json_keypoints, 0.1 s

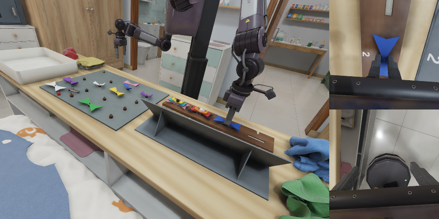R 442 -110 835, 0 0 -100, -26 -96 0, 110. L -122 643 828, 0 0 -100, 58 82 0, 14. Base. Camera 184 1130 1157, -9 -84 -53, -99 3 12
{"right": {"points": [441.9, -110.1, 955.4, 458.7, -47.4, 835.3, 424.6, -172.9, 835.5]}, "left": {"points": [-121.3, 643.9, 948.1, -111.7, 657.4, 828.0, -131.5, 629.5, 828.2]}, "base": [0.0, 0.0, 0.000]}

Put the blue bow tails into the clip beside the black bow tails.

{"right": {"points": [441.9, -109.9, 955.4, 458.8, -47.3, 835.3, 424.6, -172.7, 835.5]}, "left": {"points": [-121.4, 644.1, 942.9, -113.4, 655.4, 822.8, -129.8, 632.2, 822.9]}, "base": [0.0, -0.3, 0.000]}
